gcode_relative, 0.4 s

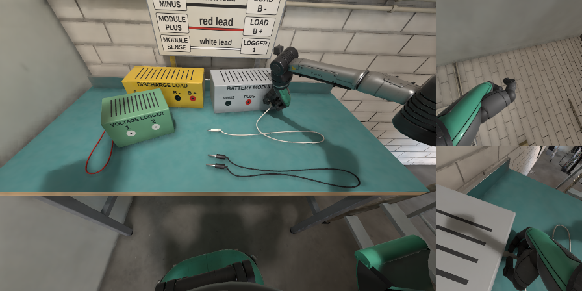R 647 -358 39, 36 27 -89, -12 -93 -33, 0, tips 16 36 105, 19 55 107, 6 45 63, -10 43 56, -22 42 51. L 329 164 746, 50 -70 51, -80 -60 -3, 0, tips 52 -88 73, 17 -80 125, 4 -87 125, -13 -88 121, -28 -92 108. Base. Head -12 40. Camera 154 -17 401, 63 -16 -76, -20 -98 4

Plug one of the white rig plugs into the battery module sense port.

T1 G91 G1 X-7.2 Y-0.4 Z-0.2 A-0.2 B-0.9 C2.4 S0.0
T1 M100 (thumb) 0.1 -1.0 1.7
T1 M100 (index) -0.3 2.0 2.7
T2 G91 G1 X0.3 Y0.0 Z-0.3
T2 M100 (thumb) 1.0 0.1 -0.2
M100 (base) 0.4 -0.1 0.0
